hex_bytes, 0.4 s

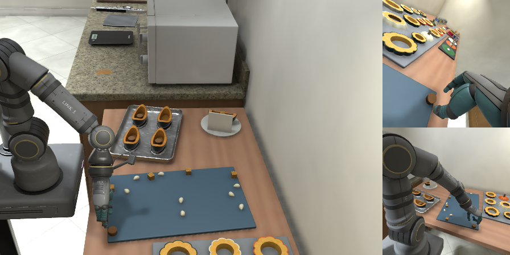R -183 824 735, 10 99 -1, -9 0 -100, 21, tips 13 16 104, 12 63 106, 5 36 62. Base. Camera 1746, 3 58 82, 100 -5 0

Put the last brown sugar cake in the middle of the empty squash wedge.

84982E8BE800800800BC3800800800800800800800800800800800800
